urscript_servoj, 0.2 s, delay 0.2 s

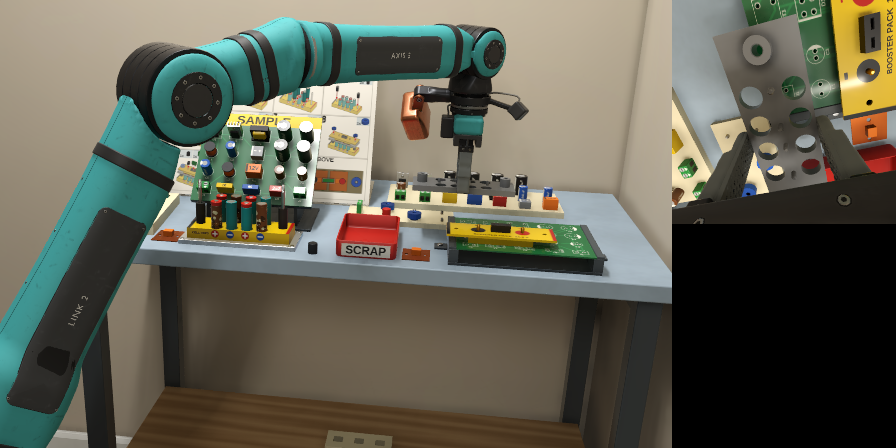R joints 46 27 65 0 88 -135, 655 -621 953, 0 1 -100, -100 3 0, 59. Camera -696 -525 1312, 94 9 -32, 10 -99 3
servoj([0.8088, 0.4653, 1.1328, 0.0056, 1.5416, -2.3537])
rq_move(118)

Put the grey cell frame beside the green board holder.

servoj([0.8197, 0.6891, 0.8169, 0.0030, 1.6289, -2.3645])
rq_move(141)
